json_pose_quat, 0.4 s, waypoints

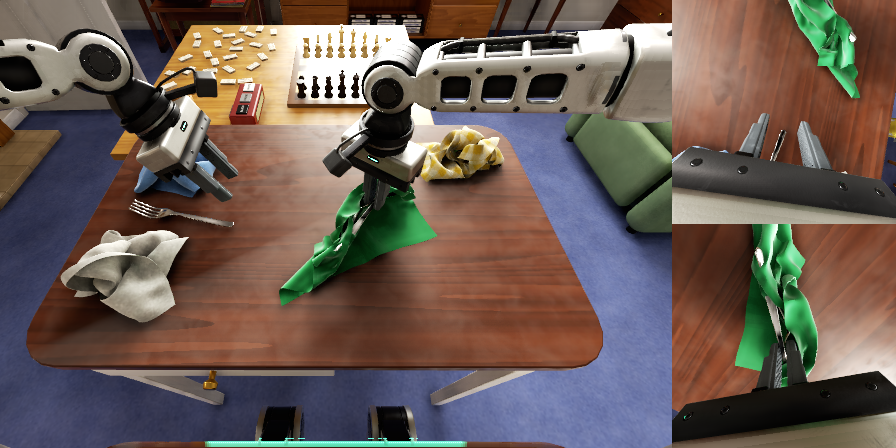R 443 -64 869, 0 0 -100, 59 80 0, 9. L 452 177 901, 0 -43 -90, -100 0 0, 40. Base. Head 0 54. Camera 113 0 1260, 58 0 -81, 0 -100 0
{"right": {"position": [0.443, -0.064, 0.869], "rotation": [0.001, 0.312, 0.950, 0.001], "gripper": 0.009}, "left": {"position": [0.452, 0.177, 0.901], "rotation": [0.156, 0.690, -0.689, 0.155], "gripper": 0.040}, "base": [0.000, 0.000, 0.000], "head": [0.000, 0.950]}

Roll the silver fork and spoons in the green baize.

{"right": {"position": [0.422, -0.056, 0.871], "rotation": [0.000, 0.191, 0.982, 0.001], "gripper": 0.000}, "head": [0.002, 0.952]}
